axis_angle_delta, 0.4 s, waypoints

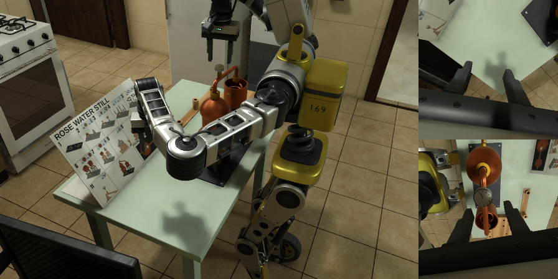R 271 23 429, 1 0 -100, 99 13 1, 52. L 379 301 232, 0 0 -100, -90 -44 0, 54. Base. Camera -114 1033 945, 30 -72 -62, -92 -39 0

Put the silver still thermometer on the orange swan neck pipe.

right position: 4.9 -12.2 -1.4; rotation: -0.29 0.91 -0.30 0.1
left position: 0.0 -0.1 0.0
base: 0.0 0.0 0.0
